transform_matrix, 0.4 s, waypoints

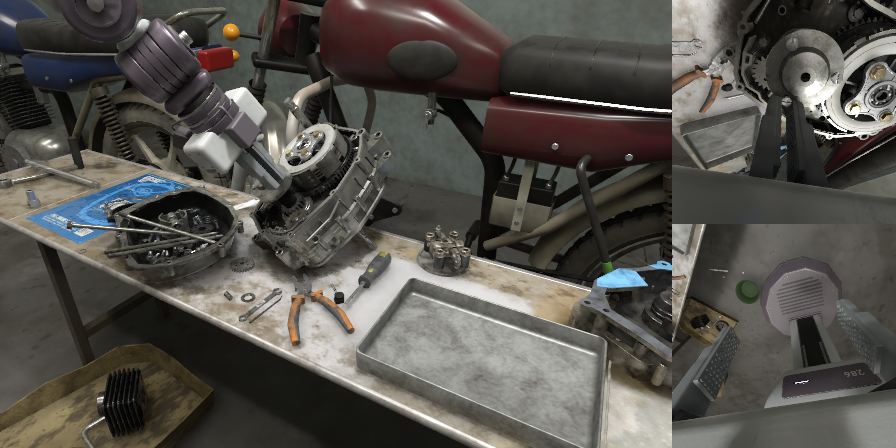R 306 43 493, 0 0 -100, 0 -100 0, 104. L 377 611 154, 59 10 -80, 63 55 54, 8. Camera 287 14 406, 25 85 -47, 96 -29 0
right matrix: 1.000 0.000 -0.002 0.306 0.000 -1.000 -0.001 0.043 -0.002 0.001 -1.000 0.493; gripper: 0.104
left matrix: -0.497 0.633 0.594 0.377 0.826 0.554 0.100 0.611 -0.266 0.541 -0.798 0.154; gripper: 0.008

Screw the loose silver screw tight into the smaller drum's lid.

right matrix: 1.000 0.001 -0.002 0.306 0.001 -1.000 -0.002 0.043 -0.002 0.002 -1.000 0.493
left matrix: 0.209 0.777 0.594 0.371 0.940 -0.327 0.096 0.611 0.269 0.538 -0.799 0.149; gripper: 0.005
